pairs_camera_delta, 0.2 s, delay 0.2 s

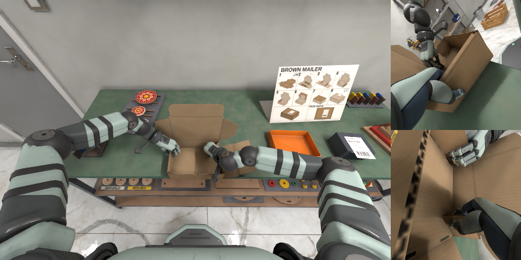R 79 112 730, 21 29 93, -71 -61 35, 0, tips 9 36 103, 17 44 105, 4 46 105, -11 48 102. L -115 117 725, 6 63 77, -98 -9 15, 3, tips 16 -35 104, 18 -51 105, 3 -50 102, -11 -49 101. Base. Head 0 52. Camera 1471, 0 -61 -79

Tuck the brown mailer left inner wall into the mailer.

R: position x=+14 y=+14 z=+5 rotation rx=-1.8 ry=-6.5 rz=-10.8 thumb thumb_x=+9 thumb_y=+31 thumb_z=-19 index index_x=-1 index_y=-19 index_z=-10 middle middle_x=+0 middle_y=-10 middle_z=-5 ring ring_x=+1 ring_y=-4 ring_z=-1 | L: position x=+3 y=-3 z=+0 rotation rx=+0.0 ry=+0.2 rz=+0.0 grip=-3 thumb thumb_x=+2 thumb_y=-29 thumb_z=-18 index index_x=-1 index_y=+17 index_z=-8 middle middle_x=+0 middle_y=+2 middle_z=-1 ring ring_x=+1 ring_y=+0 ring_z=+0 | base forward=+0 left=+0 turn_left=+0.0 | head pan=+0.0 tilt=-0.1
